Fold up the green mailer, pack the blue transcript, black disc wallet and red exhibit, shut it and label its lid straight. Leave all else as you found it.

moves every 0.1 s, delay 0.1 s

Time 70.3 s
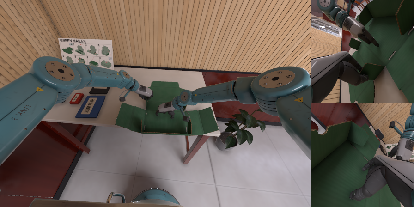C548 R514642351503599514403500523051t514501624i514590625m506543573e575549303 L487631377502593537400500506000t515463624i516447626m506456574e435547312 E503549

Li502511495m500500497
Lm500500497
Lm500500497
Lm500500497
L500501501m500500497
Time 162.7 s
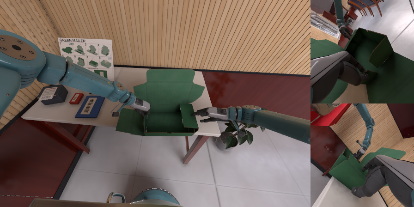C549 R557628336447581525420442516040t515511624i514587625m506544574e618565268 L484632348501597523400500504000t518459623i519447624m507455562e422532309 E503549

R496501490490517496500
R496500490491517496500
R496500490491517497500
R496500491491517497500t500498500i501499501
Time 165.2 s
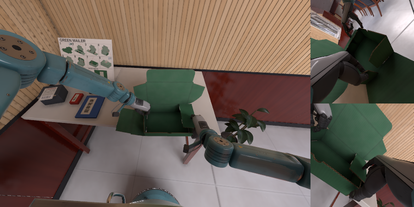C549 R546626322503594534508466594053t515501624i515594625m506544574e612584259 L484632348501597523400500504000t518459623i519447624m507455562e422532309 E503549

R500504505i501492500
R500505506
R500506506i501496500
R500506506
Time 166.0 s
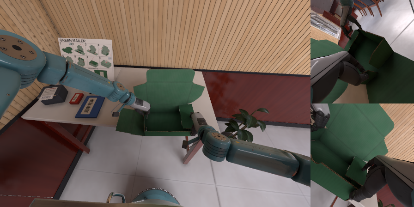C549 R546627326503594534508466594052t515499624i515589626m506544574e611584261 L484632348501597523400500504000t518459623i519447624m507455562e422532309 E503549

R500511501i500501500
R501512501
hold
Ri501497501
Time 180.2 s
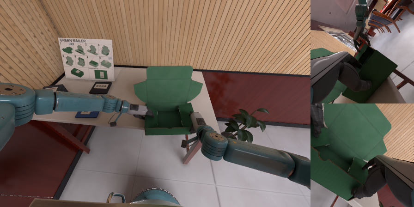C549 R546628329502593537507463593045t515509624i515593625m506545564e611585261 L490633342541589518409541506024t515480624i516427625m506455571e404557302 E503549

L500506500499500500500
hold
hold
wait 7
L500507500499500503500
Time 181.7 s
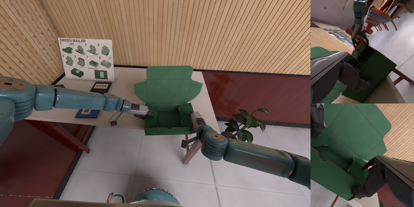C549 R546629329502593537507463593045t515509624i515593625m506545564e611585261 L490633342534592518406534505022t515478624i515428625m506455570e406553304 E503549

L497509500499499508500
L496509500499498508500
L496510500499498507500
L496510500499499505500t501497500i500505500
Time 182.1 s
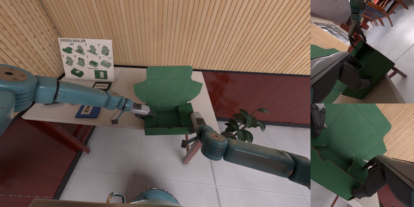C549 R546629329502593537507463593045t515509624i515593625m506545564e611585261 L489633342522596518402522503018t516474624i515428625m506455570e411545307 E503549

Lt501498500
hold
Lt499498499
hold
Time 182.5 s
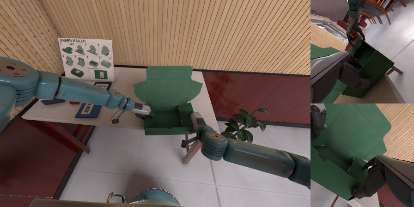C549 R546629329502593537507463593045t515509624i515593625m506545564e611585261 L489633342519596518402519503017t516474624i515429625m506455569e412544307 E503549

hold
L496510500498499502500
L496510500497499504500
L496510500497499506500t500499500
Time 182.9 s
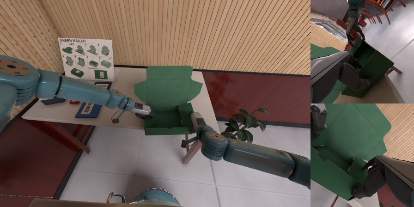C549 R546629329502593537507463593045t515509624i515593625m506545564e611585261 L489633342517597517402517502017t515474623i515429625m506455569e413543308 E503549

L495509501496498506500
L495510501496498505500
L495510501496499505500
L495510501496499506500t500497500i501506499
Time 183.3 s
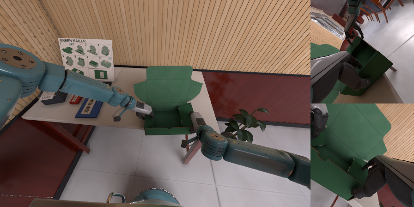C549 R546629329502593537507463593045t515509624i515593625m506545564e610585261 L488634342510599513401510500016t515473623i515430625m506455569e418538309 E503549

L494510502497499506500
Lt500497500
L494509502t500498500i501506499
Lt500498500
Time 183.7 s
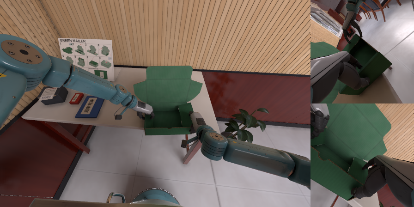C549 R545629329502593537507463593045t515509624i515593625m506545564e610585261 L488634342504599511400504499013t516471623i515431625m506455568e423535310 E503549

hold
R500501502500500500500 L500501502500500500500
hold
Lt500497499i500506499
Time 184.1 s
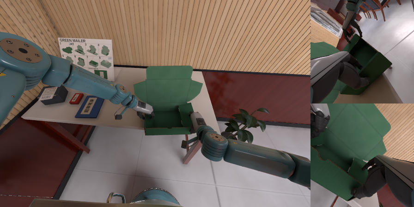C549 R545628329502592538507462592043t515509624i515588626m506545564e611585260 L488633341504599511400504499012t516471624i516432625m506456569e424534310 E503549

Ri500492500 Lt500495499i500507499m500500501
Rm500500501 Lt500494499i500508499
R500505500t501503500i500494500 L498504500499500500500t500493498i501509498
R502511499t501502500i500495500m500500502 L495508499498500500500t500491498i501510498
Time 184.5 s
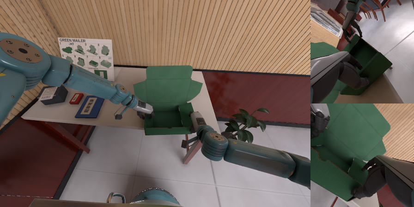C549 R545628329502593538507462592043t515508624i515588625m506545564e611585260 L488633341504599511400504499011t516471624i515433625m506456569e424534310 E503549

R503515498t500501500i500496500m500499503 L493510499497500500500t500489497i501511497m500500501
R503515498i500496500m500499503 L493510499m500501500
Rt500499500m500499503 Lt501488497i502511497
Rt500497500i499495501m500500506 L494510499i502512497
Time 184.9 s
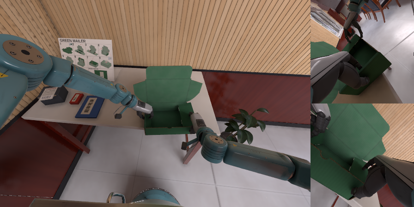C549 R545629329502592540507460591044t515509624i515593624m506544568e611586259 L488634342504600509400504500008t515468623i515437624m506454568e424535310 E503549

Ri499494501m500500506 L494510499499499500500t501487497i502512497
Ri499492501m500500505 Lt501486496i502513496m500502501
Ri500491501 Lt502486495i503516495m500501501
Ri500489501 Lt502485495
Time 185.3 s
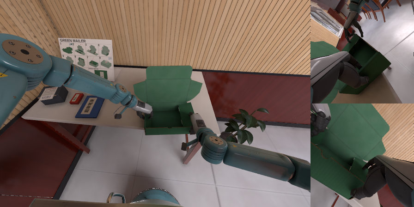C549 R545629329502591541507459591047t515507624i515593625m506543574e611586259 L487634342504600509400504499006t515466623i516437625m506455567e424535310 E503549

R500501502500500500500t500499500i500488501 L500501502500500500500t502484495i502518494m500501501
Ri500487501
Ri500489501 Lt502482494i503520493m500501500
Lt502479492i504520492
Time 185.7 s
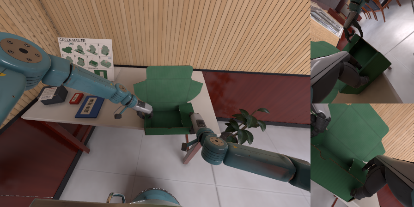C549 R545628329502591542506458590045t515506624i515588625m506543574e611586258 L487633342504599509400504499005t515467624i515437625m506456567e424534310 E503549

Lt502478492i504522492
R501506499495501500500 L499504500
R503509499490502500500i501492500 L497507498499500500500t502477491i503524491
R504511500488502500500 L496509498t502476490i503525490m500500499
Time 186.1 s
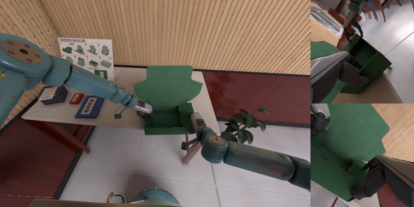C549 R545628329502592540507460592045t515506624i515589626m506543574e611586259 L487634342504599510400504499004t516466624i517437625m506456567e424534310 E503549

R504513500 L497510498498500501500t502476490i502526489
Ri500490501 Lt502475490i501528488
Ri500489501
R504514500494501500500 Lt503474488i504529486
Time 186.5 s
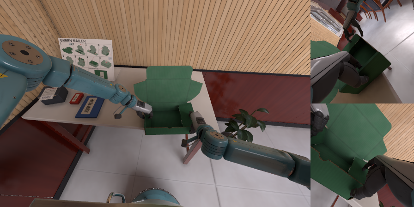C549 R545628329502593536507464593046t515506624i515590625m506543574e611585261 L487634342504600509400504498004t515465623i516437625m506456565e424535310 E503549

Lt504473487i505530486
Ri500487500 Lt505472487i506531486m500500499
L498508499499500504500
Ri500487500 L500507499498500510500t505470486i506532484e518494503
Ri500486500 L502506500498499515500e522493503
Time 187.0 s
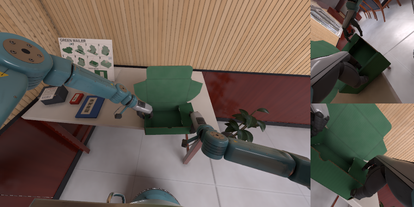C549 R546628329502593536507464593046t515506624i515589625m506543574e611585261 L487634342499600508400499498004t514465623i515437625m506456564e427533311 E503549

L503506500498499517500t505468484i506533483e525493502
L503505501498499517500t505466483m500499499e527495502
L503504501498499517500t505463481i506532484e528496501
L501503500t505461480e515500501
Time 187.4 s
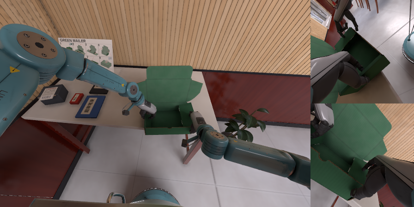C549 R545628329502593536507464593045t515506624i515589625m506543574e611585261 L489634342479598507402479497006t516469624i517440623m506455564e434531311 E503549

Ri500486501 L498503500499500499500e485510500
R503514499 L495503500500501489500t505459479i506532484e464520499
Ri501485501 L495503500500501485500t505458477m500500499e457525495
L496502500500501484500
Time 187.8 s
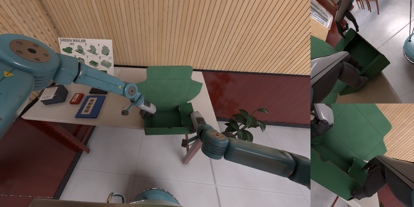C549 R546628329502593535507464593045t515506624i514589625m506543574e611585260 L488634342487599507401487498005t515468624i516441623m507455563e429535311 E503549

L496502501500501483500
L497502501500501483500t506462479i507532483
L498502501500501482500
L498502501500501487500
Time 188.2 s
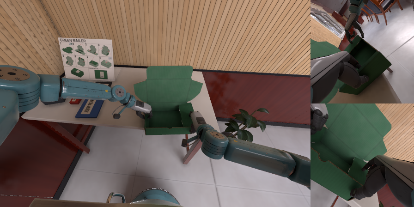C549 R546628329502593536507464593045t515506624i515588626m506543574e611585261 L487634342515599507401515499001t515465623i516444623m506454562e409553305 E503549

Ri501485500 L499503501500500499500t505464481
L501503501499500505500
L501503501499500504500
hold
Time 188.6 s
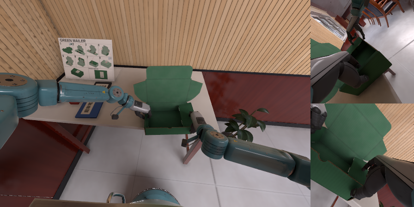C549 R545628329502593536507464593045t515506624i515588626m506543574e611585261 L487634342513599507401513500001t516464623i516443624m507454561e409552305 E503549

Ri500485499
hold
L501503501499499502500
L503503501499499508500
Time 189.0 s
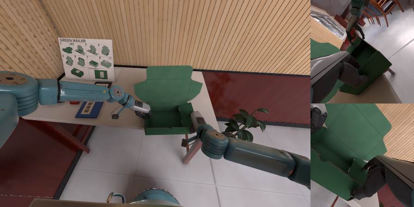C549 R546628329502593536507464593045t515506624i515588625m506543574e611585261 L487634342513599507401513499001t516464623i516443624m507454561e409551305 E503549

Ri501485500 L504503501499499513500
L504503501499499515500
L504503501499499515500t505464480i506528484
L505502501499499516500i505525486e534478507
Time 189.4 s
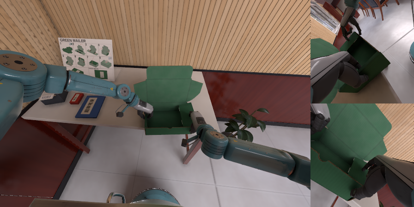C549 R546628329502593535507464593045t515506624i515588625m506543574e611585261 L487634342494600506400495498000t516463623i517446623m507455561e418542309 E503549

L505502501499499516500e534483505
L505502501499499516500e533487503
Ri501484500 Le518497502
L502501500500500497500e487509499
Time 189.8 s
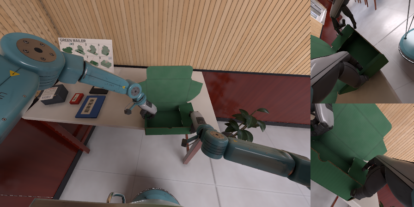C549 R545628329502593535507464593045t515506624i515588625m506543574e611585261 L488634342473596505404473496000t516464623i517446622m507455562e433535311 E503549

L500501500501501487500e468519497
L499500500501501484500
L499501501500501484500
L499501501500502483500
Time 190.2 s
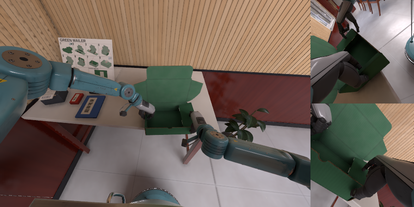C549 R546628329502593535507464593045t515506624i515588625m506543574e611585261 L488634342493600506400493497000t516464623i517446622m507455562e418543309 E503549

Ri501484501 L498501501500502483500
L498502501500501483500
L498502501500501483500
L498503501500501482500
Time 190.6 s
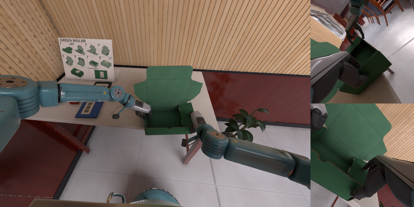C549 R546628329502593536507464593045t515506624i515588626m506543574e611585261 L487634342514599507401515499000t516464623i517446623m506453562e409554304 E503549

L499503501500500487500
L501503501500500498500
L503502501499500507500
Ri501484499 L504502501499499510500
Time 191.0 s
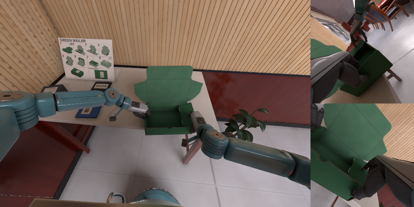C549 R546628329502593536507464593045t515506624i515588626m506543574e611585261 L487634342524597507403524500000t516463622i517445623m506453562e404562300 E503549

L503502501499499509500
hold
hold
hold
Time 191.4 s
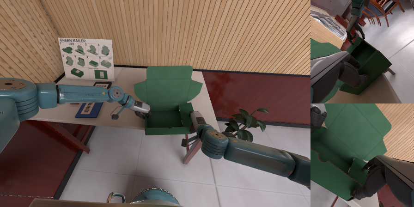C549 R546628329502593536507464593045t515506624i515588625m506543574e611585261 L487634342514599507401514499000t516462622i517445623m507454561e407555304 E503549

R503513497t500495500i501490501 L501506501500499502500t503468482i504525486
R503511496494500500500t500491500i501495502 L501508500500499503500t503471485i504522489
R502509496494499500500i501495502 L500509500499500503500t502473487i503519490
R502506497495499500500i501495502 Lt502475488i503517491
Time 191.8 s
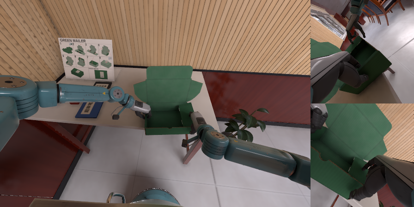C549 R546628328502594534506466594054t515498624i515592626m506543574e611585261 L487634342511599507401511498000t516463622i517445623m507454560e408553305 E503549

R501504497496499500500i501495501 Lt502476489i503516492
R501503498496498500500t500498500i500497501 Lt502479491i502519491
R503502499497492500500i500497501 Li500518491
R506502500498485501500i500498500 Lt502480492
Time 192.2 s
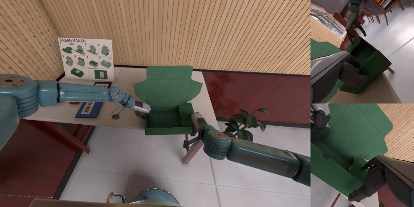C549 R546628327501595532503468595058t515496624i516594627m506543574e612584260 L487634342511599508401511499000t516463622i518444623m507454560e408553304 E503549

R508501501498481501500i500498500
R507501502498481500500i500499500 Li503517492
R506502504499481500500i500501500 Lt501480492
R506502505500481501500 Li503516493
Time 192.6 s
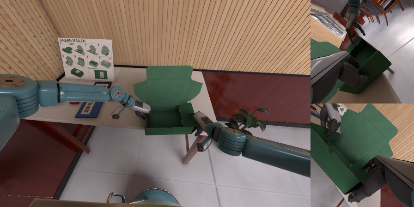C549 R549628327492595530474469592059t515495624i515594626m506543574e621574255 L487634342511599507401511499000t516463623i516445623m507454560e408553304 E503549

R507502505502481501500i500501500e511480496
R506503506504482501500i500501500
R505503507504482501500i500502499
R504503507504482501500t500503500i500500499
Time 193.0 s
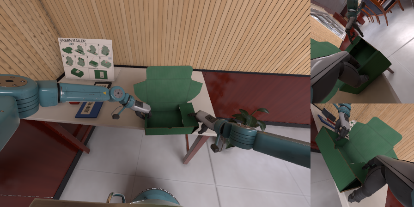C549 R551629329482593531451464579060t515495624i515597626m506543574e625567254 L487634342511599507401511499000t516463623i516445623m507454560e408553304 E503549

R503503508505482501500t500504501i500499500
R502503508505482501500t500513502i500489502m500500498
R501502509505482501500t501522501i501479502m500500497
R500502510505482500500t501521500i501479501m500500497
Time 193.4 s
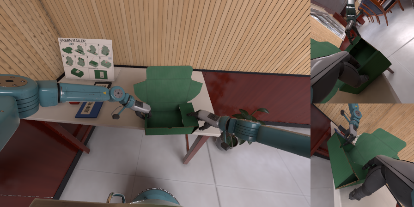C549 R551629332474591533434458563050t515503626i515592627m506543573e625563256 L487634342511599507401511499000t516463623i516445623m507454560e408553304 E503549

R499503510505482500500t501507499i501491500m500500497 Lt500480492
R499504509504482500500t500496499i500499499m500500497
R498504509504483500500t499484499i500510498m500500503
R497503510504483500500t499490499i500508498
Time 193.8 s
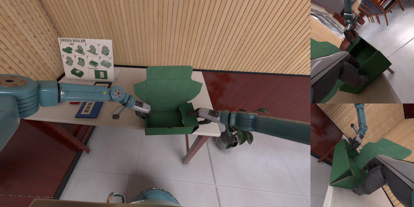C549 R551629337463587532420453536038t516511625i515585626m506543570e621558267 L487634342511599507401511498000t516463623i516445623m507454560e408553304 E503549

R495502511503482501500i500506498 Lt502480492
R495501511501481501500t500502499i500503499
R494501510501481501500t500504500i500496501
R494500510501482501500t500507500i500491501m500500499
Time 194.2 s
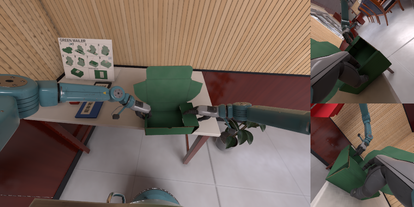C549 R549629340455586525414451514046t515507624i515592624m506543574e616558274 L487634342511599507401511498000t516463623i517445623m507454560e408553304 E503549

R494500509500482502500t500507500i500489501m500500498
R494501509500483501500t500506500m500500497
R495501506500489501500t500498500i500500499m500500501
Ri500502500
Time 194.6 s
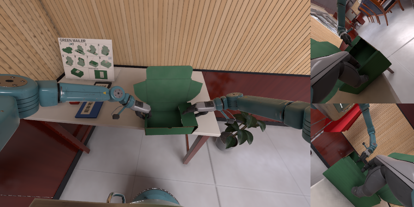C549 R546629343448585513414449492036t516512624i515582626m506543572e605561285 L487634342511599507401511499000t516463623i517445623m507454560e408553304 E503549

Rt499496500
Ri500501500m500500501
Rt500499500
Rt500501500
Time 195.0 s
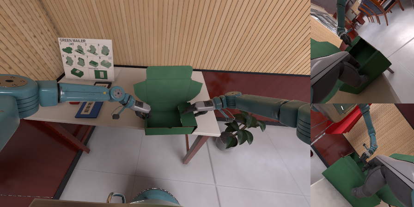C549 R546629343448584512415449491041t515508624i515585625m506543574e603562286 L487634342511599507401511499000t516463623i517445623m507454560e408553304 E503549

R500502502
hold
hold
hold
R498500501
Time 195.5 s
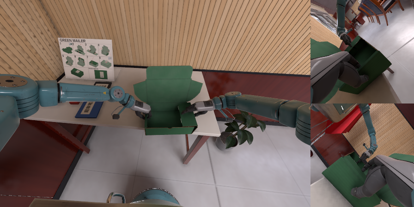C549 R546629343448584512415449491040t515509624i515585625m506543574e603562286 L487634342511599507401511499000t516463623i517445623m507454560e408553304 E503549

R496499500
R495498500
R495497501i500499501
R496498501
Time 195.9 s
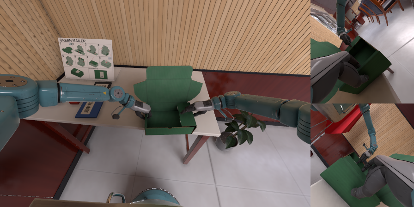C549 R544628343448584513415449491042t515507624i515585625m506543574e603561286 L487634342511599507401511499000t516463623i517445623m507454560e408553304 E503549

hold
Rt500506500i500495500
Rt501508500i501493499m500500498
hold
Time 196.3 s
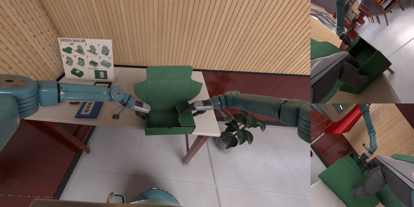C549 R543627343448584513415449491038t515509624i515581626m506543574e603561286 L487634342511599507401511499000t516463623i517445623m507454560e408553304 E503549

Rt500508500i500495500m500500497
R500502501t500506500i500497500
R500504500t500502500i500499500m500500501
R500507499t500498500i500502500
